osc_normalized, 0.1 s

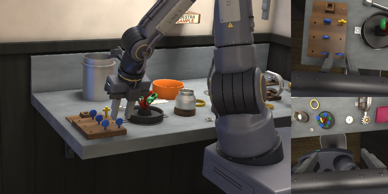R 306 -133 327, 0 0 -100, 0 -100 0, 110. L 338 367 59, 34 0 -94, 0 -100 0, 31. Base. Camera -792 911 499, 84 -46 -29, -46 -88 6

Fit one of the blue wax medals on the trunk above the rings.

[0.002, 0.003, 0.000, 0.000, 0.000, 0.000, -1.00, 0.014, 0.004, -0.038, 0.000, 0.000, 0.000, 1.00, 0.000, 0.000, 0.000]
